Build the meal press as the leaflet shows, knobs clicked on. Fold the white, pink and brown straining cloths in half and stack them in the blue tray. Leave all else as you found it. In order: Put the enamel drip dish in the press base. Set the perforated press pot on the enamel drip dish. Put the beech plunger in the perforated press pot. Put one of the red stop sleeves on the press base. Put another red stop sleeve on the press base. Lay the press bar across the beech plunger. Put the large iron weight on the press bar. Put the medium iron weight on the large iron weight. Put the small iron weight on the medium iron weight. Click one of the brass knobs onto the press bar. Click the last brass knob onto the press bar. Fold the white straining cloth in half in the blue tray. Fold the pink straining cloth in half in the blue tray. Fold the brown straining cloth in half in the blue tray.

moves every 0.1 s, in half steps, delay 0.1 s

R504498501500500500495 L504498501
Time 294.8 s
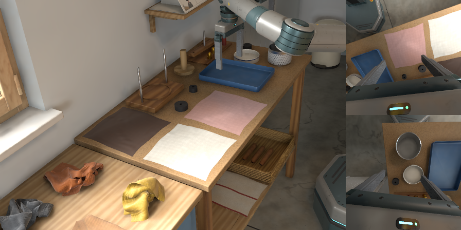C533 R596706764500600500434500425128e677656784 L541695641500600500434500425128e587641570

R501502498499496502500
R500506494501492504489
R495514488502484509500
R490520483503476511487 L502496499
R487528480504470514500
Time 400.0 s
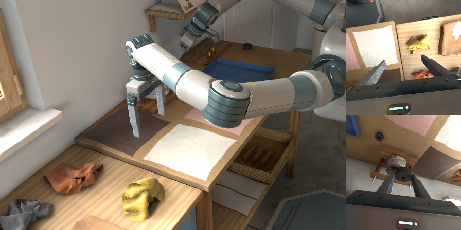C533 R483696653447582520466500406057e582633697 L467696537500600500448500415128e523641474

R448386550
R433404560
R420436569
R415464573
R420488571
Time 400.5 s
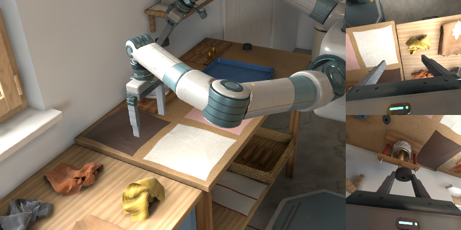C533 R471677663447583519466500406057e582628693 L467696537500600500448500415128e523641474

R431502561
R454514543
R474522524
R491520510
hold
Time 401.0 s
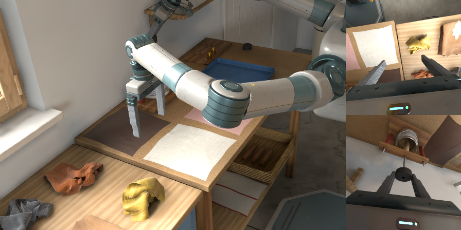C533 R460679673447582519466500406057e576633688 L467696537500600500448500415128e523641474

hold
hold
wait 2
R504500501
R504506501
R504510501
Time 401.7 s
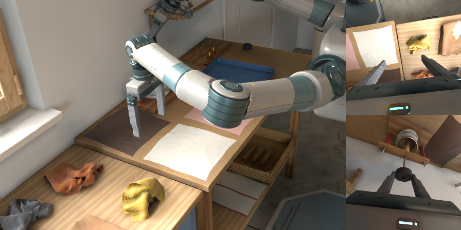C533 R459681673447582520466500406057e576635688 L467696537500600500448500415128e523641474

R504512501
R504512501
R504510501
R504510501
R504510501499500502500
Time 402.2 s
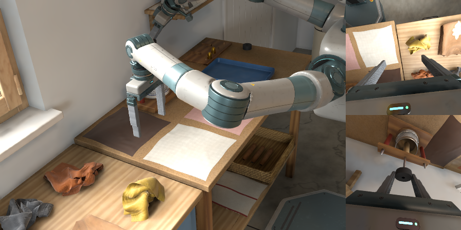C533 R459684673447582520466500406057e576636689 L467696537500600500448500415128e523641474

R506510502
R506510502
R504510499
R504512499
R504512499
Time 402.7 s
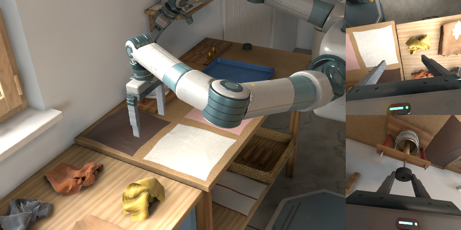C533 R459687673446582519465500406057e576637690 L467696537500600500448500415128e523641474

R504512499
R504512499
R504512499
R504512499
R504510501
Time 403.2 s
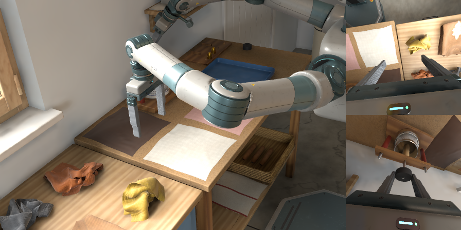C533 R459690673446582519466500406057e576639691 L467696537500600500448500415128e523641474

R504510501
R504510501
R504510499
R504510499
R504512499
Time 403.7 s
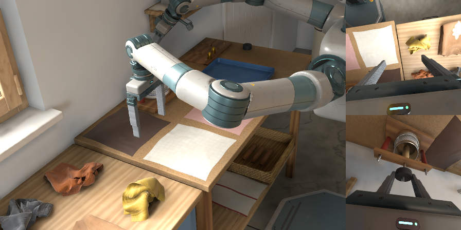C533 R459693673446582519466500406057e576640691 L467696537500600500448500415128e523641474

R504512501
R504512501
R504510501
R506510500
R506512500
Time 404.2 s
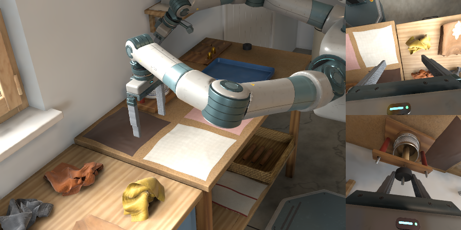C533 R459696673446582519466500406057e575642692 L467696537500600500448500415128e523641474

R504512499
R504512501
R504510501
R504510499
R504510499
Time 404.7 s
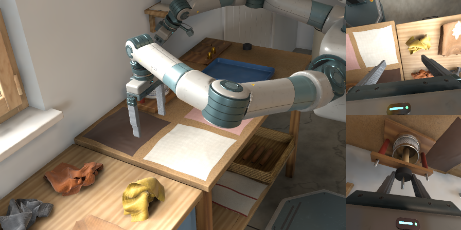C533 R459699673446582519466500406057e575643693 L467696537500600500448500415128e523641474

R504510501
R504510501
R504512501
R504512501
R504512501
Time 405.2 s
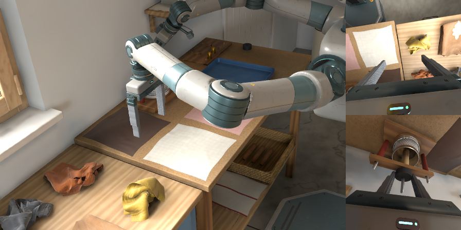C533 R459702673446582519466500406057e575645693 L467696537500600500448500415128e523641474

R504510501
R504506499
hold
hold
hold
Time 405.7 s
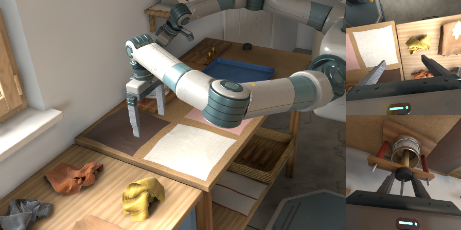C533 R459705673446582520466500406057e575646693 L467696537500600500448500415128e523641474

R504500501500500500519
hold
hold
R504500501
hold
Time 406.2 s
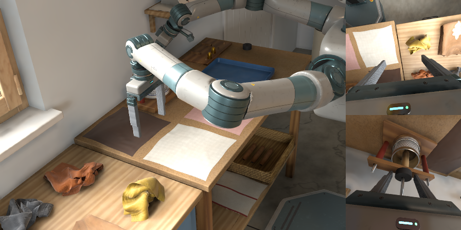C533 R459705673446582520466500406076e575646693 L467696537500600500448500415128e523641474

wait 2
R518492495
R536486490
R562476480
R584470474
R605468474
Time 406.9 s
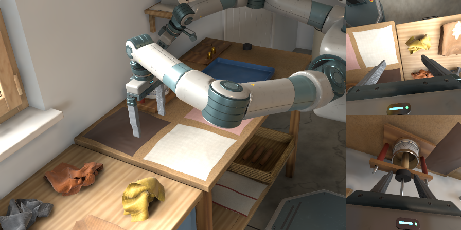C533 R463704672446582520465500406076e577644696 L467696537500600500448500415128e523641474

R621470483
R631482506498502499500e568458567
R633494530499504498500
R631508552499506498500
R627518565499508498500
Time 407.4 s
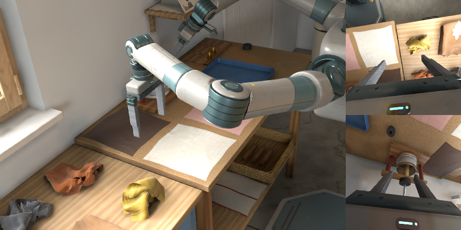C533 R485699670445581520465500406076e589635708 L467696537500600500448500415128e523641474

R620522576499508498500
R615524585501508498500
R609524591501508498500
R603526598
R597526605499506498500e602522571
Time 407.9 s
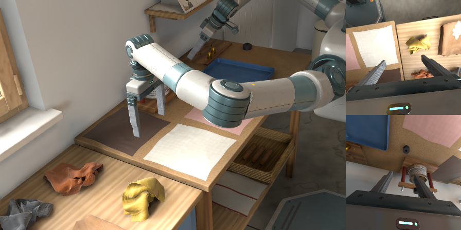C533 R508703684447582523460500408076e607635724 L467696537500600500448500415128e523641474

R591528609498506499500e606524566
R587526612500506500500
R582526613500506500500
R580526614
R579526616501504498500
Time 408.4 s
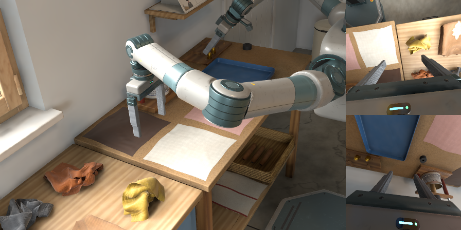C533 R525708705448582525457500410076e629640738 L467696537500600500448500415128e523641474

R579526616501506498500e611538540
R579526616e612532532
R579526616500506500500
R579526618
R579526616500506500500
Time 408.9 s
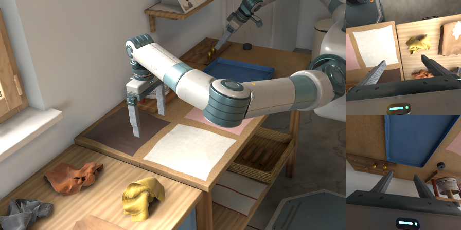C533 R540714728449582526454500411076e651647745 L467696537500600500448500415128e523641474

R579526616500506500500
R579526616500506500500e600532506
R579526616
R579524616502506501500
R579526616
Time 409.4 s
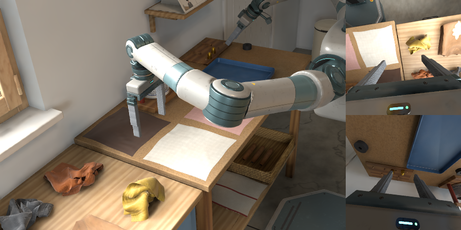C533 R555719750450582527451499413076e673655747 L467695537500600500448500415128e523641474

R579528616502506501500
R577528616500506500500
R574536613
R568546611500504500500e541522493
R556564601
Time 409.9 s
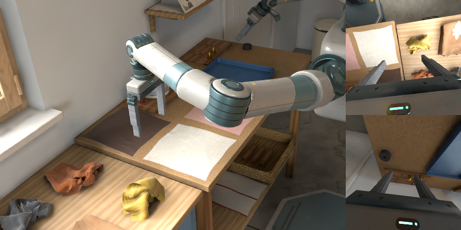C533 R570725773451582529449499414076e688661746 L467695537500600500448500415128e523641474

R545574590
R531580567
R520580545
R512568524
R505552512
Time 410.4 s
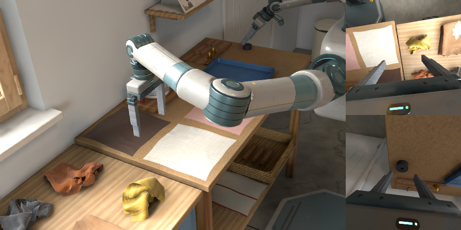C533 R578739789451582529448499415076e692666746 L467695537500600500448500415128e523641474

R503532503
hold
hold
R501500498
hold
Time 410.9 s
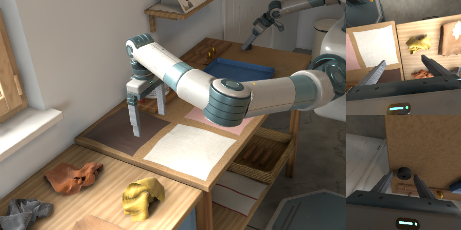C533 R579746791451582530448500415076e690668746 L467695537500600500448500415128e523641474

hold
hold
hold
R499498496
hold
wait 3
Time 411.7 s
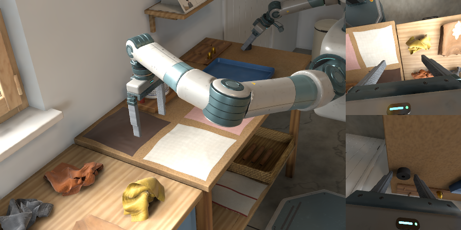C533 R579746790451582530448500415076e690668746 L467695537500600500448500415128e523641474

R501498498500500500460
R501498498500500500460
R501498498500500500460
R502498499500500500460
R502498499500500500490
R502498501500500500490
R502498501500500500490
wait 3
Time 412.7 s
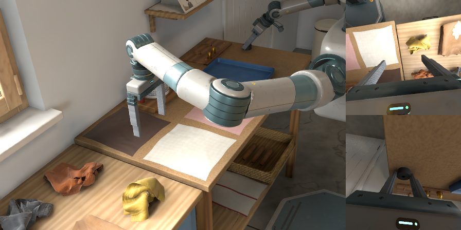C533 R579746791451582530448500415047e690668746 L467695537500600500448500415128e523641474

hold
R501480498
R501460498
R499428496
R497406489
R487390471e501470498
R473388449e492466500
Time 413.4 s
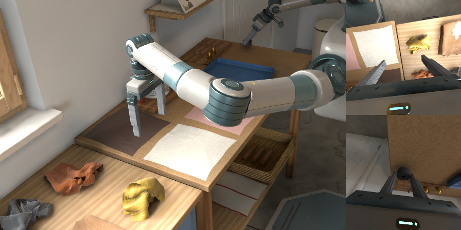C533 R579739790451582530447500415047e691666746 L467695537500600500448500415128e523641474

R459400424500498500500e479464502
R447418402500496500500e465466505
R440432389500494500500e457470506
R436442382500494500500e448464506
R437446380500494500500
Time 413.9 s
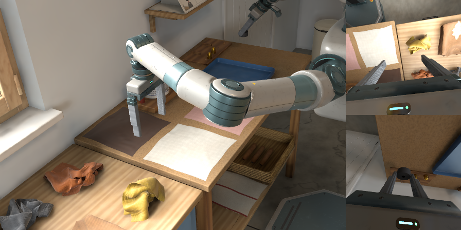C533 R571721776451582529449500414047e688660746 L467695537500600500448500415128e523641474

R437446380499494502500
R437448380499494502500
R435448379499494502500
R437448380500494500500e411454498
R437448380e407446492
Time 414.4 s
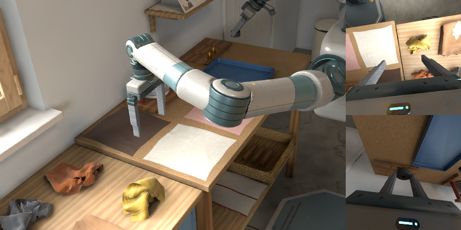C533 R557711753450582527452500412047e676653747 L467695537500600500448500415128e523641474

R436446382500494500500e404444487
R437448380e401442482
R436448382499494502500
R437448380
R436448382500494500500
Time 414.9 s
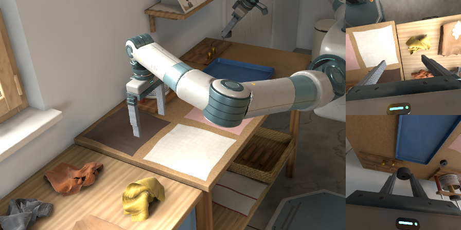C533 R544701730449582526455500411047e658642745 L467696537500600500448500415128e523641474

R436448382500494500500
R433448383500494500500e392446455
R429450384499494502500e392446448
R424452387499494502500e390450442
R419454390499494502500e389458437
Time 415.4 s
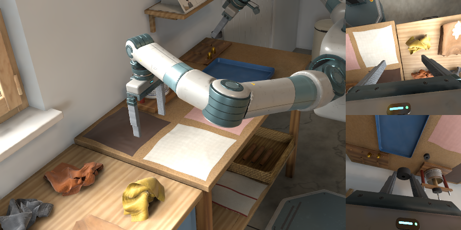C533 R531692708448582524458500409047e637632737 L467696537500600500448500415128e523641474

R416456395e391462431
R411458398499494502500e392466426
R405458402499494502500
R402460406499494502500
R397462410499494502500
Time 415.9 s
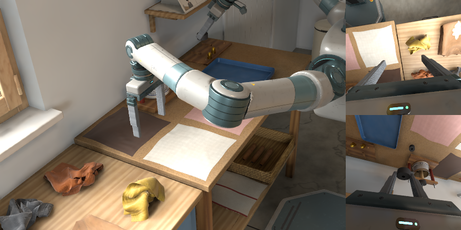C533 R513684687448582522461500408047e616623724 L467696537500600500448500415128e523641474

R394466412499494502500
R390468419501494502500
R385470428501494502500
R377474450
R370480475499496502500
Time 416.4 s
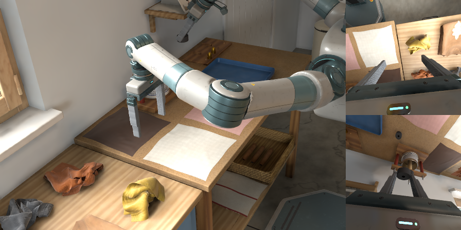C533 R491678670447582520464500407047e596622707 L467696537500600500448500415128e523641474

R372488505
R378496526
R394500536
R412506537
R442514529
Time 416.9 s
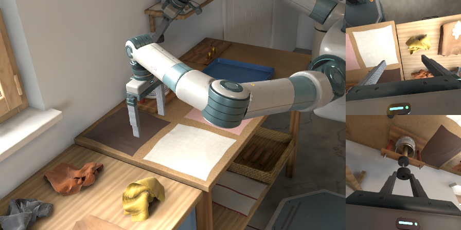C533 R467676670447583519466500406047e581629692 L467696537500600500448500415128e523641474

R467522520
R486520513
hold
hold
hold
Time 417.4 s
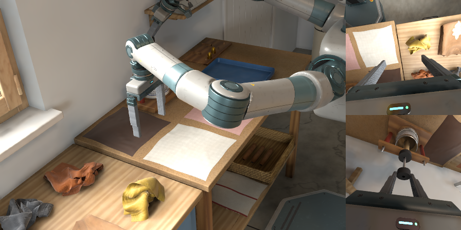C533 R458680673446582519466500406047e576634687 L467696537500600500448500415128e523641474

hold
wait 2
R508496502
hold
hold
R506494502
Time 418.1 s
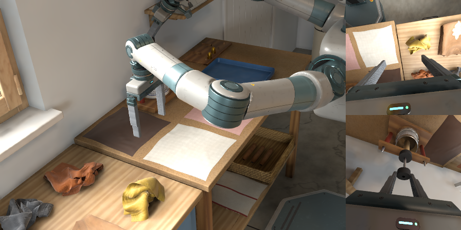C533 R458680674446582519466500406047e576634687 L467696537500600500448500415128e523641474

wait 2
R506498502
R506504500
R506508500
R506512500
R504512501
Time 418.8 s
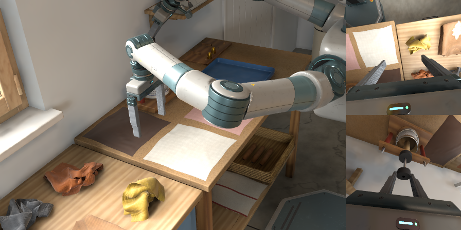C533 R459681674446582519466500406047e576634688 L467696537500600500448500415128e523641474

R504512501
R504512499
R504512499
R506512500
R506514502
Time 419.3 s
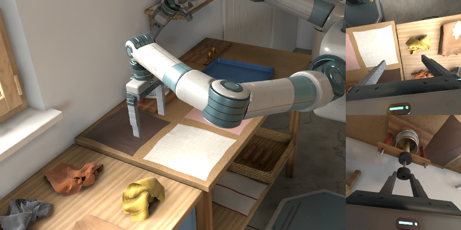C533 R459684674446582519466500406047e576635689 L467696537500600500448500415128e523641474

R504514501
R504512501
R504512501
R504512501
R504512501
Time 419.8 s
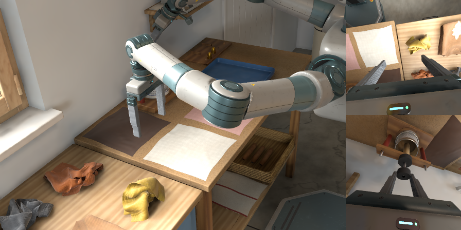C533 R459687674446582519466500406047e576637690 L467696537500600500448500415128e523641474

R504512501
R504512499
R504512499
R504512499
R504512501
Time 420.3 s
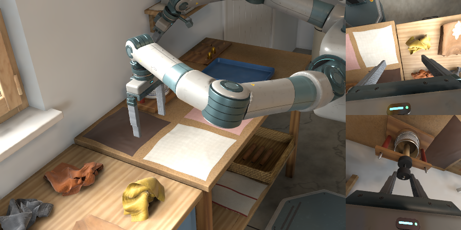C533 R459690674446582519466500406047e576638690 L467696537500600500448500415128e523641474

R504512501e495508496
R504512501e495508496
R504512501e495504495
R504514501e495508496
R504514501
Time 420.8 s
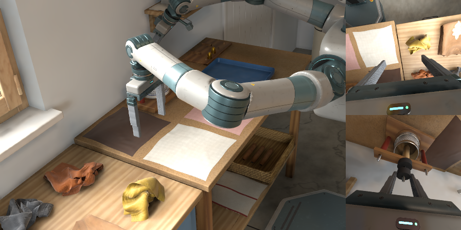C533 R459693674446582519466500406047e576639691 L467696537500600500448500415128e523641474

R504514499
R504512499
R504512501
R504510501
R504508501
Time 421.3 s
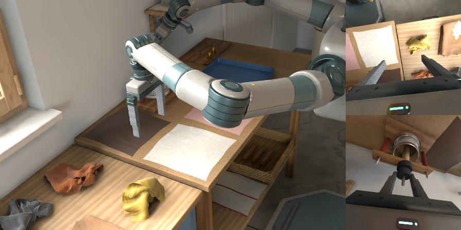C533 R459697674446582519466500406047e576640691 L467696537500600500448500415128e523640474

hold
hold
hold
R504498501500500500518
hold
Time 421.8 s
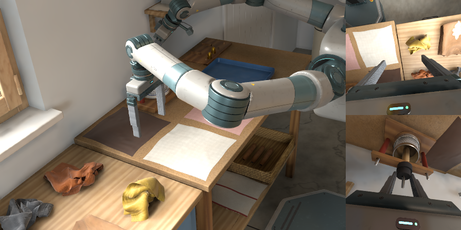C533 R459698674446582519466500406047e575641692 L467696537500600500448500415128e523640474

hold
hold
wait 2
R518494495
R537490488
R562484480
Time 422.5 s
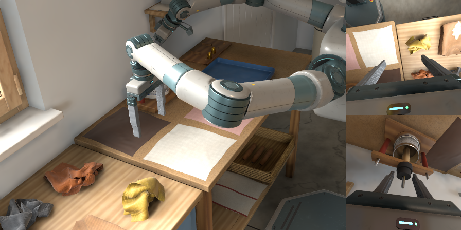C533 R459698673446582519466500406065e575641692 L467696537500600500448500415128e523640474

R584482474
R606486472
R619496476500502500500
R621522491
R614548508500504500500
